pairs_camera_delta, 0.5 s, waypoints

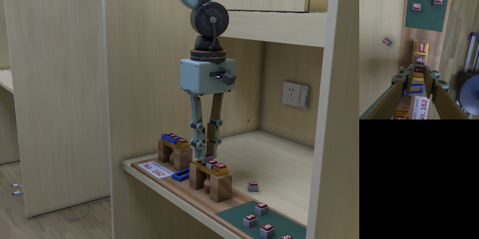R 70 80 1131, -1 96 27, -83 15 -54, 25. Camera 1258, 0 -96 -27

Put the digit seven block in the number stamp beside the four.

position x=+0 y=+10 z=+3 rotation rx=+0.0 ry=+0.2 rz=-0.1 grip=-5
